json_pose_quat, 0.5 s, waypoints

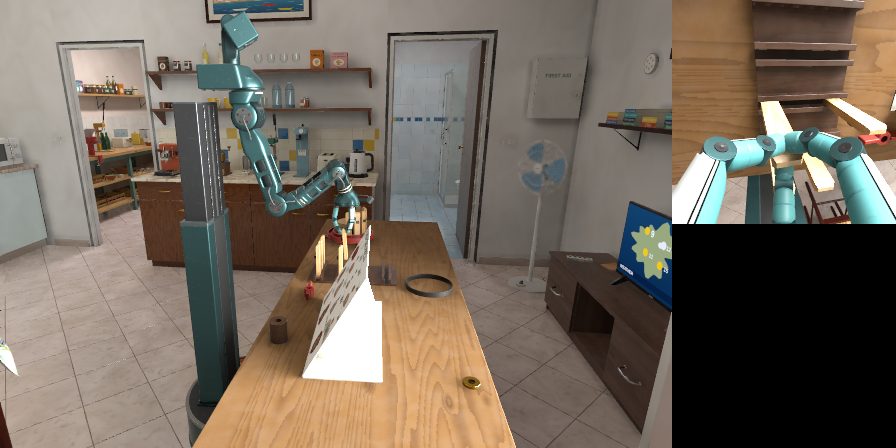R 441 -4 161, 0 -18 -98, -52 -84 15, 4, tips 0 -6 148, 6 4 148, -16 9 153. Base. Camera 530 -1554 635, -8 96 -28, 100 8 0
{"arm": {"position": [0.441, -0.004, 0.161], "rotation": [0.086, 0.958, -0.272, 0.022], "gripper": 0.004, "thumb": [0.000, -0.006, 0.148], "index": [0.006, 0.004, 0.148], "middle": [-0.016, 0.009, 0.153]}, "base": [0.000, 0.000, 0.000]}

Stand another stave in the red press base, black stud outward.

{"arm": {"position": [0.390, 0.184, 0.190], "rotation": [0.094, 0.986, -0.134, 0.001], "gripper": 0.032, "thumb": [0.000, 0.017, 0.131], "index": [-0.023, -0.013, 0.120], "middle": [0.025, -0.015, 0.116]}}
